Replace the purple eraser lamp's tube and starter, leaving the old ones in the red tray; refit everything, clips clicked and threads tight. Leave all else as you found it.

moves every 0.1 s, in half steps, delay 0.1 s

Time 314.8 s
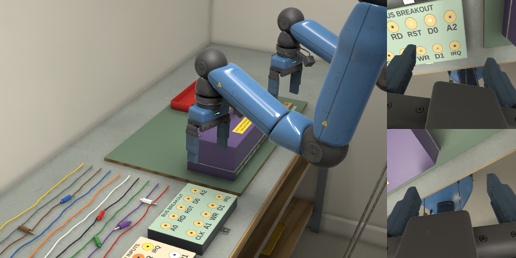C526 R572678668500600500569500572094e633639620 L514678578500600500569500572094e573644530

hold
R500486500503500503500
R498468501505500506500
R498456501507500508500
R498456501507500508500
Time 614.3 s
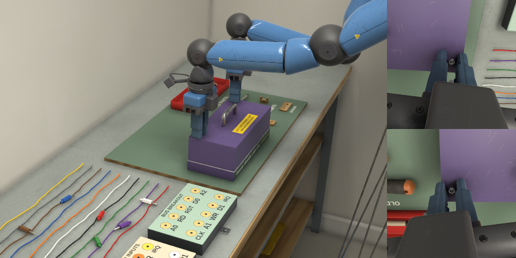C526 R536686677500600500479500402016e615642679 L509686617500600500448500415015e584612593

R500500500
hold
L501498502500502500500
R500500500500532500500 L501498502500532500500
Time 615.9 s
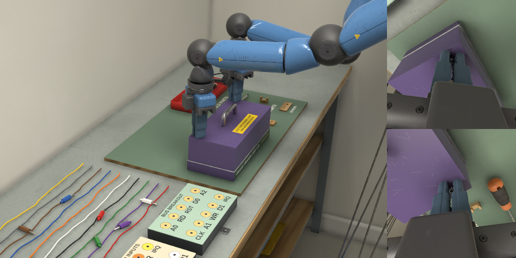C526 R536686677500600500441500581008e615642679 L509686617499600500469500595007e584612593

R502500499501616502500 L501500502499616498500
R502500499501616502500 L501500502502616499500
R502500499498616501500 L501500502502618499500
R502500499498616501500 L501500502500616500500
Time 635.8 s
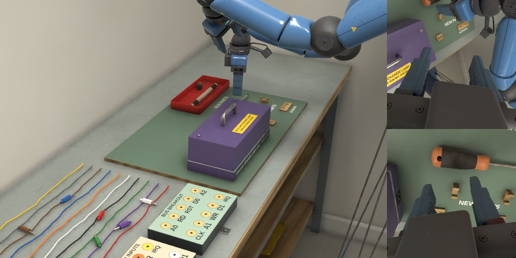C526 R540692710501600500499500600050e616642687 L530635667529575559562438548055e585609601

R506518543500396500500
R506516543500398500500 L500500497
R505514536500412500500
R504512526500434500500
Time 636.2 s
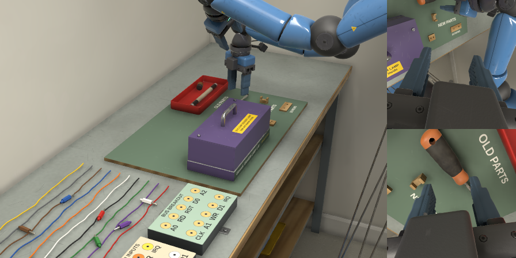C526 R542696719500600499428500569050e616641690 L531634668529574561557436551055e585609601

R503506516501460502500
R502502506501484502500
hold
hold
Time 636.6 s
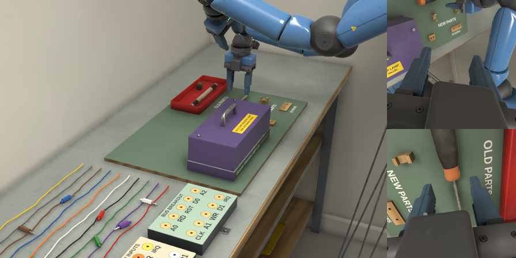C526 R542698723500600500409500542050e615641691 L531634668529574561558436550055e585609601

R499518498
R500536500
R500544500
R498544501
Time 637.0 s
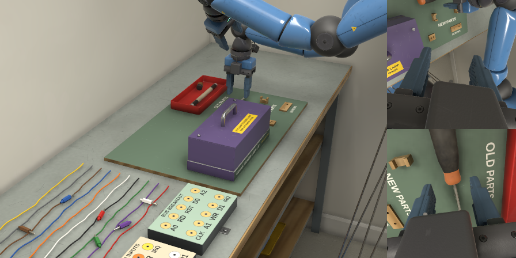C526 R542702723500600500409500542050e615641691 L531634668529574561558436550055e585609601

R500538500
R500530500
R500516500
hold
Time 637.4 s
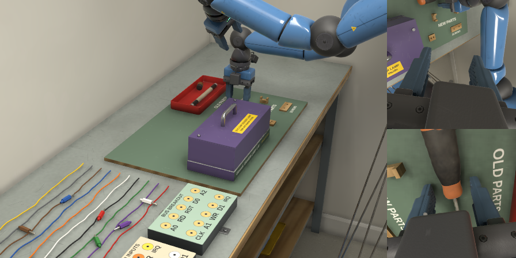C526 R542711723500600500409500542050e615641691 L531634668529574561558436550055e585609601

hold
R502500499502500499460
R500500500502500499460
R500498500500500500460
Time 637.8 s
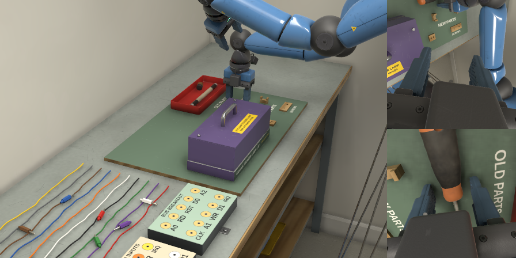C526 R542712723500600500409500542050e614641691 L531634668529574561558436550055e585609601

hold
R500500500500500500460
R500500500500500500468
hold
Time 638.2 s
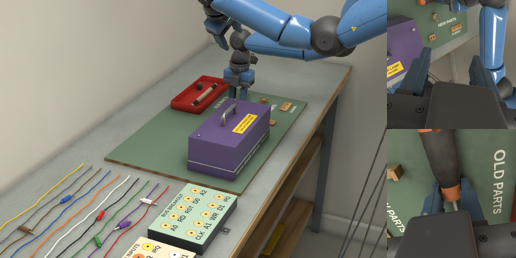C526 R542712723500600500409500542026e614641691 L531634668529574561558436550055e585609601

hold
R500496500
R500478500
R500456497497500503500
R499430487486504515500
R499410474476506527500
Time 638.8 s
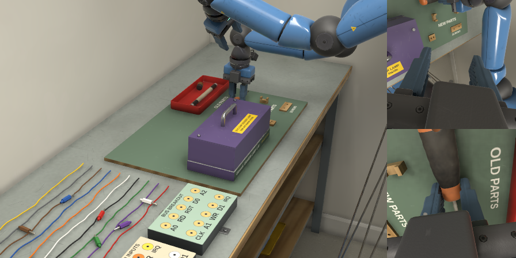C526 R542707723499600499409500542026e615641691 L530634668529574561558436550055e585609601

R500404457469508532500
R503406439465508533500
R503408428465508533500
R504408425465508533500
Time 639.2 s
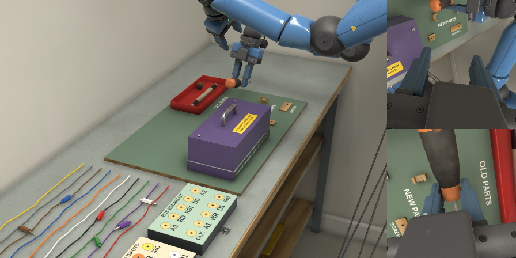C526 R542687714476595479413489548026e625644688 L531634668529574561558436550055e585609601

R501410422465506533500
R495414422464506532500
R484422421465506530500
R477434425470504526500
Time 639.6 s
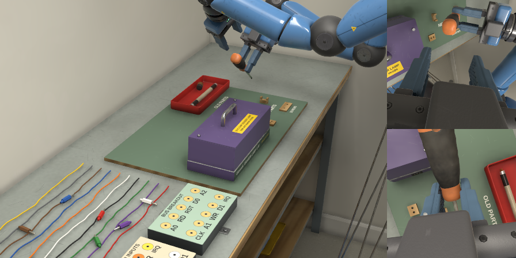C526 R542667697453578459420482557026e635646683 L531634668529574561558436550055e585609601

R477454440482502516500
R480470459
R490486479
R498496494
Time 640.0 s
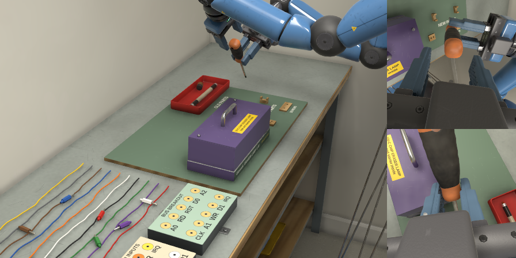C526 R537656684443565450424480561026e638646681 L531634668529574561558436550055e585609601

hold
hold
L508512512498500501500
L511526522495498504500
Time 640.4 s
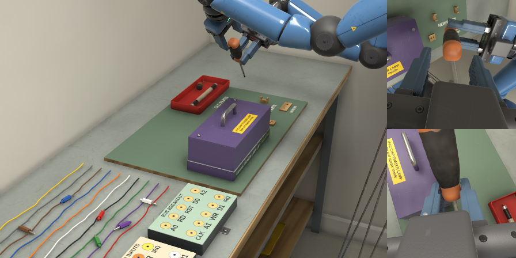C526 R537656683443565450424480561026e638646681 L531634668529574561558436550055e585609601

L515536529494498502500
L516540537497500503500
L516544537498500501500
L516544534
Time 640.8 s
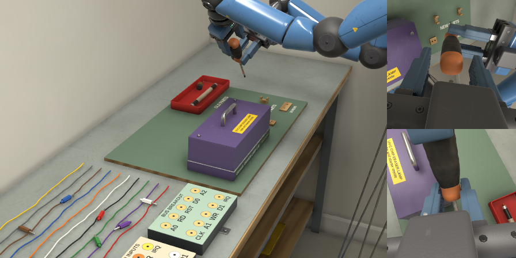C526 R537656683443565450424480561026e638646681 L533641675527576559559438553055e588610604

L515538527
L513528521
L505514512
hold
